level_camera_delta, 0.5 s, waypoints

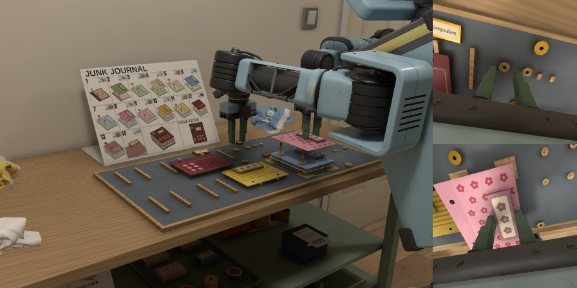R 289 409 1328, 0 100 0, 81 0 59, 33. L 77 459 1420, 1 100 -1, 81 0 58, 31. Base. Camera 514, 1 32 95, 100 -3 0

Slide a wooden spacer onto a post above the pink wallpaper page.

R500507500500500500496 L499511500501499501500
